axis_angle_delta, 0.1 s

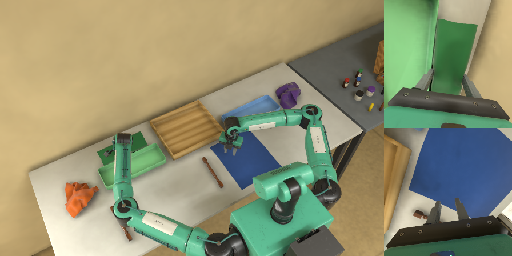R 560 -109 73, 0 -1 -100, -76 -65 1, 35. L 850 385 74, 50 3 -87, 87 5 50, 71. Base. Camera -326 536 1566, 58 -28 -77, -46 -89 -2

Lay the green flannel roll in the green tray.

right position: 0.0 0.0 0.0
left position: -0.6 -0.1 0.0; gripper: 6.2
base: 0.0 0.0 0.0
